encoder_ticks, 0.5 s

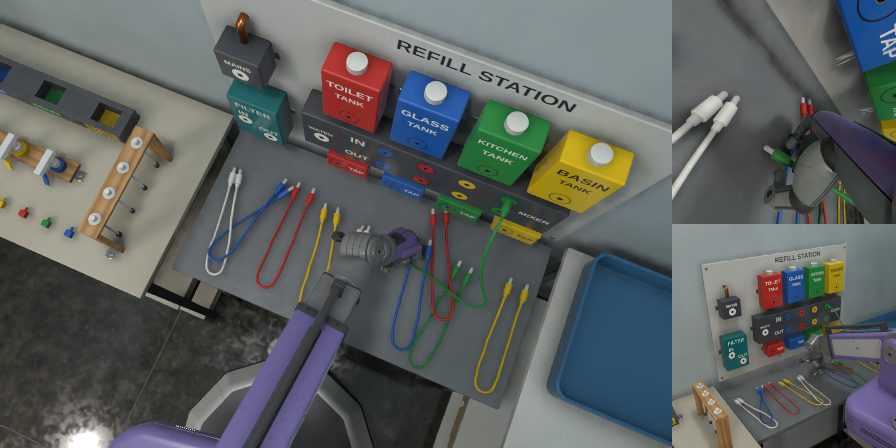R joints 14 68 59 -32 -48 25, 579 -206 758, -29 -22 -93, 86 -49 -15, 15, tips 17 24 104, 17 72 105, 7 36 87, -8 31 78, -18 32 70. Torso joints 667. Base. Camera 308 -129 2017, 25 6 -97, 23 -97 -1
2206,2824,59,1688,1504,2331,15,17,24,104,17,72,105,7,36,87,-8,31,78,-18,32,70,667,0,0,2048

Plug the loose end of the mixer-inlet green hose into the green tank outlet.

2211,2818,59,1686,1511,2331,8,17,29,104,17,67,105,7,36,87,-8,31,77,-18,32,70,667,0,0,2048
